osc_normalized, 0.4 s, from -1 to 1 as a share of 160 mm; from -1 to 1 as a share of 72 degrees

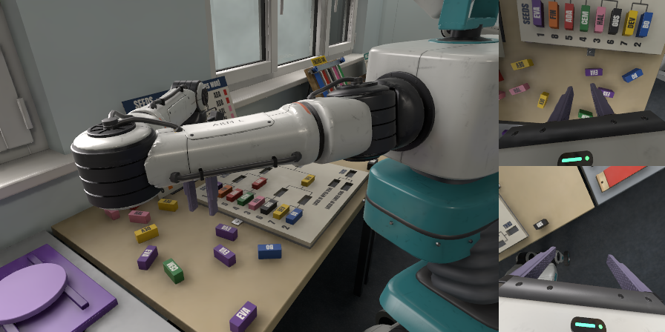R 340 -419 175, 0 0 -100, -19 -98 0, 128. L 357 378 89, 0 -1 -100, -78 -62 1, 43. Base. Camera -248 570 488, 80 -42 -43, -48 -88 -4

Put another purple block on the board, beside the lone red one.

[0.000, 0.000, 0.000, 0.000, 0.000, 0.000, -1.00, -0.032, 0.665, -0.052, -0.002, -0.001, 0.110, 0.33, 0.000, 0.000, 0.000]
